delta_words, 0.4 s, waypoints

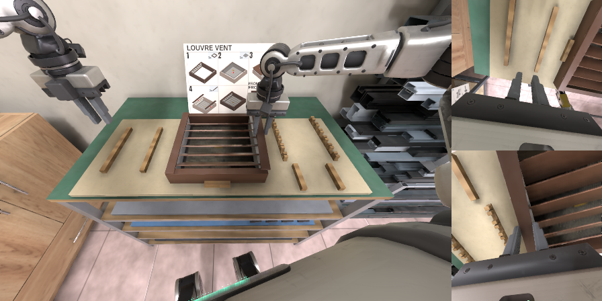R 117 333 384, 1 100 -1, -100 1 4, 25. L -327 242 326, 0 100 0, 100 0 1, 20. Base. Head -17 49. Camera 442, 0 75 66, 100 0 0

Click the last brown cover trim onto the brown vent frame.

R left 6 down 11 away 5 ccw 3 close 25 L right 0 B500500500
